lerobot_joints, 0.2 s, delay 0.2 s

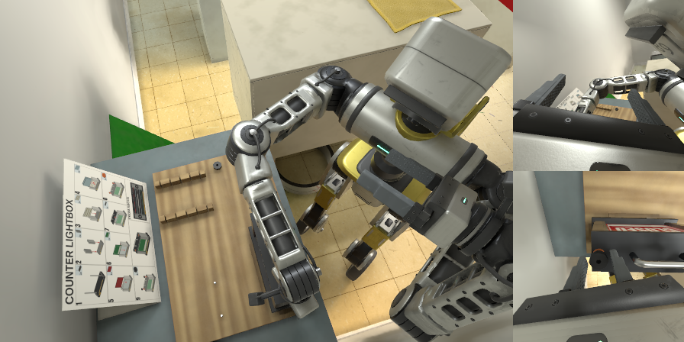R joints 102 5 -101 74 -76 84 83, 472 27 1040, 0 0 -100, -28 -96 0, 40. L joints 74 2 -1 119 92 -92 160, 298 18 1430, 0 -100 -6, -84 3 -53, 110. Torso joints 466. Base. Camera 576 43 1845, -31 -34 -89, -69 72 -3
{"right_j1.pos": 101.7, "right_j2.pos": 5.1, "right_j3.pos": -101.3, "right_j4.pos": 74.2, "right_j5.pos": -75.9, "right_j6.pos": 83.7, "right_j7.pos": 83.2, "right_grip.pos": 37, "left_j1.pos": 74.3, "left_j2.pos": 2.2, "left_j3.pos": -0.6, "left_j4.pos": 118.5, "left_j5.pos": 92.3, "left_j6.pos": -91.9, "left_j7.pos": 160.5, "left_grip.pos": 100, "t1.pos": 465.9, "forward.pos": 0.0, "left.pos": 0.0, "turn_left.pos": 0.0}

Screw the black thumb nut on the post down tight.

{"right_j1.pos": 99.5, "right_j2.pos": 5.5, "right_j3.pos": -98.0, "right_j4.pos": 74.4, "right_j5.pos": -79.1, "right_j6.pos": 85.9, "right_j7.pos": 31.6, "right_grip.pos": 37, "left_j1.pos": 74.3, "left_j2.pos": 2.2, "left_j3.pos": -0.6, "left_j4.pos": 118.5, "left_j5.pos": 92.3, "left_j6.pos": -91.9, "left_j7.pos": 160.5, "left_grip.pos": 100, "t1.pos": 465.9, "forward.pos": 0.0, "left.pos": 0.0, "turn_left.pos": 0.0}
